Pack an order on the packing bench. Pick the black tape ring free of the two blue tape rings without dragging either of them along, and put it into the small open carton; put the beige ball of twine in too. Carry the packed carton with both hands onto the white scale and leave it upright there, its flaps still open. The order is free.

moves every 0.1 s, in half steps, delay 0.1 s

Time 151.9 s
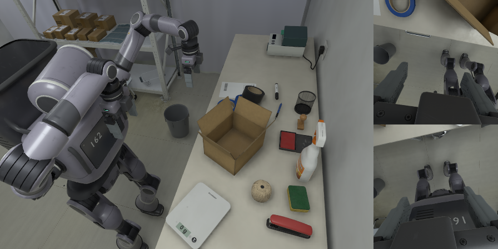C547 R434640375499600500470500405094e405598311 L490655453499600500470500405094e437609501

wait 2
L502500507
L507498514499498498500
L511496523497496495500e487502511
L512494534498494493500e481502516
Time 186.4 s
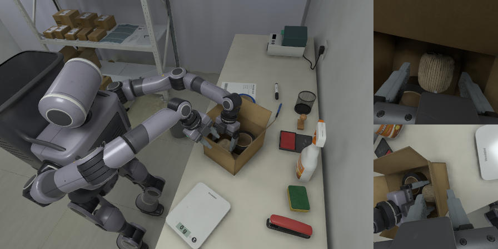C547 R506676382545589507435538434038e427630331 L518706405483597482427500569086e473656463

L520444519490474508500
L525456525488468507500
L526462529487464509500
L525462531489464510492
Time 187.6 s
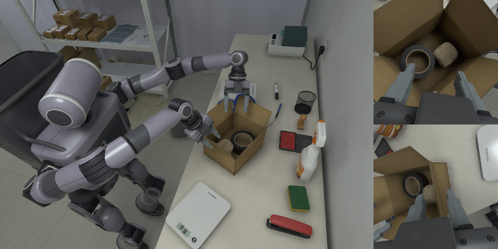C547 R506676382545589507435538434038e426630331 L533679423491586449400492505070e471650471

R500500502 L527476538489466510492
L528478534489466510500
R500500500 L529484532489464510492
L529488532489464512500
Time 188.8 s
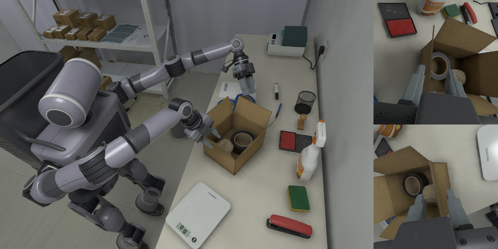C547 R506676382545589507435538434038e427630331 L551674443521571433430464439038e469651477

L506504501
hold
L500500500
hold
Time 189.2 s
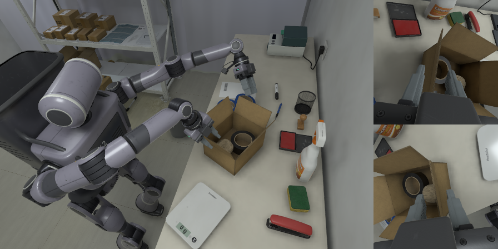C547 R506676382545589507435538435038e427630331 L553675444524570433435461435038e469653478

hold
R501506502 L499506496
R505516503 L499512489
R511526507 L498520483
R512534509 L499526479
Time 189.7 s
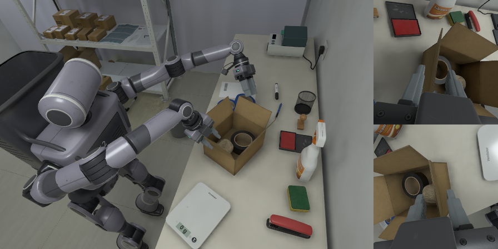C547 R507679382545589507435538435038e428632332 L553677442524570433435461435038e469654480

R514536510 L499530481502498499500
R513534507 L499530481
R513530505 L498528483500500500500
R513530505 L498526483
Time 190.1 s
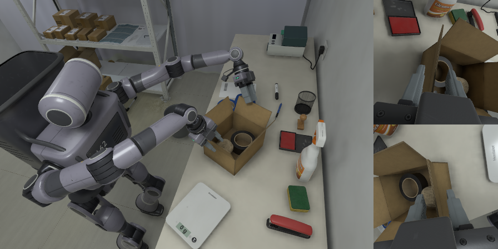C547 R510686384545589507435538435038e430636335 L552683438525571434435462434038e468658483

R511528505 L500524485
R509526504502500499469 L499522487500500500469
R507518504 L500518492
R506512501500500500500 L500512494
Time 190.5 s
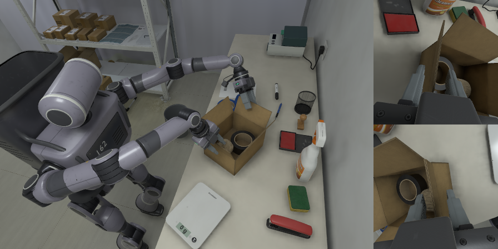C547 R512691385546589507435539435038e431639336 L552688435525571434435462434038e468659484

hold
R502502500
hold
hold
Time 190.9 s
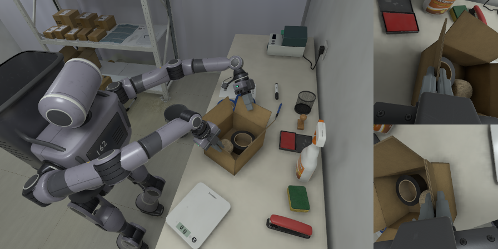C547 R513693386545589507435539435007e431640336 L552690434525571434435462434007e468660484

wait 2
R500498500 L500496500
R500492500 L500490500
R499484498 L499482498
R496476493 L496476493e500482498
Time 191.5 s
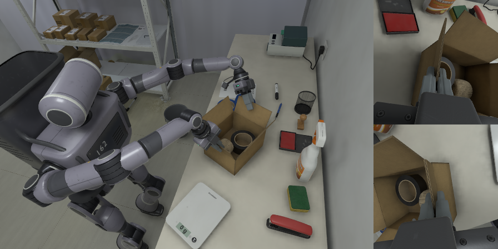C547 R513692386545589507435539435007e431640337 L552689434525571434435462434007e468660484

R491470485 L491470485
R488464476 L487464478
R482466465 L480464466
R477472453500498500500 L473470454498498500500
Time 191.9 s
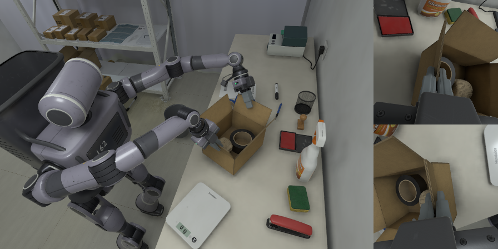C547 R511686382545589508435539435007e430636333 L550682430525571434435462434007e468656484

R470478439e473468435 L465478442498496501500
R466484431500496500500e469470428 L461484436
R465490425 L458490431500498500500
R464496421500496498500 L457494427500496500500e495484503
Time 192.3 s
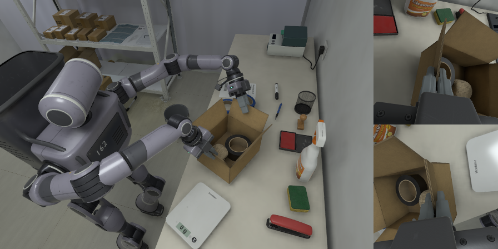C547 R503682366545589509437539433007e423629315 L542678416527571435437462433007e466654487

R463500418 L455498425e500480494
R461498420500496500500 L453496424498498501500
R461498420 L453498424498496500500
R461500418498496500500 L453498424500496500500
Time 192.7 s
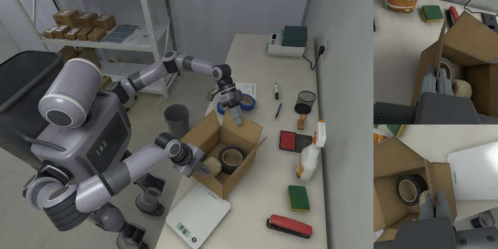C547 R495682348545589510439539431007e414628298 L532678399529571435439462431007e466651486

R463500418 L454498422500498502500
R461498418500496500500e447506441 L454498422500498502500e506478467
R462500422500496500500 L455500427500498502500e505474466
R463502425500496500500 L456500429500498502500
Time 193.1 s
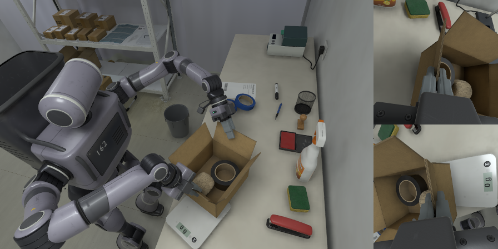C547 R487682331545588512441539429007e402630284 L523678382530571436441462429007e467646479

R468506432 L461504436500498502500
R472510439500498500500 L467510444
R477514453 L472514456
R482518465 L480516466500500500500
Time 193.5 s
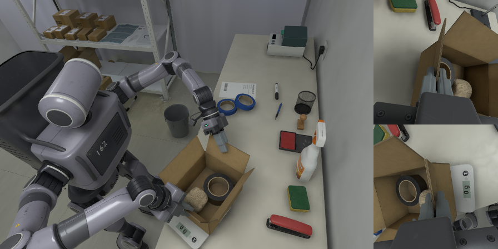C547 R481684318545589513442539429007e395634277 L516680371531571437442461428007e469644472

R489518479 L487518480
R495518488 L492518490
R497516495 L497516495
R499512498 L499512498
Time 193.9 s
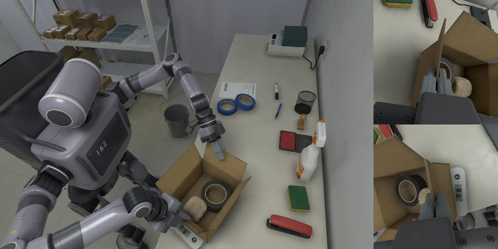C547 R479688314545589512442539428007e391637273 L514684367532571437442462428007e470644469

R498508500 L498508500
R500508500 L498506500
R500508498
hold
